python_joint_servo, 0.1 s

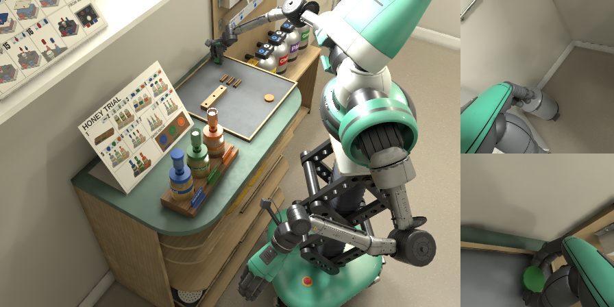R joints 75 73 -111 55 66 -34 74, 430 -716 828, 0 0 -100, 43 -90 0, 35, tips 15 21 124, 24 71 125, 6 71 125, -10 40 59, -21 39 54. L joints -24 41 34 132 29 -86 38, 350 454 970, -1 1 -100, -82 -57 0, 96, tips 15 12 123, 21 -106 124, 4 -106 125, -12 -107 122, -28 -104 102. Torso joints 322. Base. Camera 448 1001 2083, -3 -67 -74, -100 5 -1
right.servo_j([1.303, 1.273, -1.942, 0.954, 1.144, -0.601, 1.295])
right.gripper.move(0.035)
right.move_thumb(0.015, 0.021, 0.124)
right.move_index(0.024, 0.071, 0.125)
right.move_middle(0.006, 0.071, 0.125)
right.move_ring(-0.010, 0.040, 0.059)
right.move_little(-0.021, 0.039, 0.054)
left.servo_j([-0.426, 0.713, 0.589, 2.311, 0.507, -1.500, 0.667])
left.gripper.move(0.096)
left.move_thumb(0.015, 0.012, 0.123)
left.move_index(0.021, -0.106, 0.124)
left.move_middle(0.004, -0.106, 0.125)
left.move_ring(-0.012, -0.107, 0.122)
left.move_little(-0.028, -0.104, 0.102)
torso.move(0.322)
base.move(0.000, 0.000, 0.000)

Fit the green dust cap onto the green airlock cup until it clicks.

right.servo_j([1.382, 1.359, -1.906, 1.086, 1.079, -0.695, 1.285])
right.gripper.move(0.020)
right.move_thumb(0.016, 0.038, 0.121)
right.move_index(0.023, 0.061, 0.123)
right.move_middle(0.006, 0.063, 0.123)
right.move_ring(-0.010, 0.041, 0.057)
right.move_little(-0.021, 0.040, 0.053)
left.servo_j([-0.428, 0.712, 0.592, 2.311, 0.508, -1.499, 0.665])
